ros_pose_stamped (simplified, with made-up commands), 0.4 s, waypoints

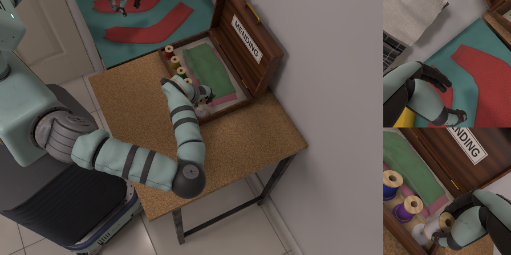R 478 -294 92, 0 1 -100, 98 -22 0, 24, tips 12 20 104, 18 58 105, 3 56 104. L 569 164 122, 1 0 -100, -100 0 -1, 44, tips 13 -11 104, 17 -68 105, 3 -68 105. Base. Camera 8 -716 1189, 31 31 -90, 70 -71 0
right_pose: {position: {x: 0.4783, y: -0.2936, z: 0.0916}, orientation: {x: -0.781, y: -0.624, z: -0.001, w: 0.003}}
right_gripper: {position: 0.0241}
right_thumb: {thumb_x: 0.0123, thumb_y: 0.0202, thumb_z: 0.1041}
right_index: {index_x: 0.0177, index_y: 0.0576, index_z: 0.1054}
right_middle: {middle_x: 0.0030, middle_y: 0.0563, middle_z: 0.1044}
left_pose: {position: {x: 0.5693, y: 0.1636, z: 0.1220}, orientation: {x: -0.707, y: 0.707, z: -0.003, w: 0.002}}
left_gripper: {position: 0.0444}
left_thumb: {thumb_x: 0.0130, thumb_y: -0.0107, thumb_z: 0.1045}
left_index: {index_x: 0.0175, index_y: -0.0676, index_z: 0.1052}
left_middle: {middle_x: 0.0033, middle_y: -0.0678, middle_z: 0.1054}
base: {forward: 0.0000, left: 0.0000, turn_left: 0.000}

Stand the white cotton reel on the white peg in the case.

right_pose: {position: {x: 0.4792, y: -0.2935, z: 0.0622}, orientation: {x: -0.781, y: -0.624, z: -0.001, w: 0.003}}
right_gripper: {position: 0.0103}
right_thumb: {thumb_x: 0.0123, thumb_y: 0.0217, thumb_z: 0.1037}
right_index: {index_x: 0.0178, index_y: 0.0566, index_z: 0.1050}
right_middle: {middle_x: 0.0030, middle_y: 0.0564, middle_z: 0.1044}
left_pose: {position: {x: 0.5693, y: 0.1633, z: 0.1220}, orientation: {x: -0.707, y: 0.707, z: -0.003, w: 0.001}}
left_thumb: {thumb_x: 0.0131, thumb_y: -0.0105, thumb_z: 0.1045}
left_index: {index_x: 0.0174, index_y: -0.0678, index_z: 0.1052}
left_middle: {middle_x: 0.0034, middle_y: -0.0679, middle_z: 0.1053}
base: {forward: 0.0001, left: 0.0000, turn_left: 0.000}
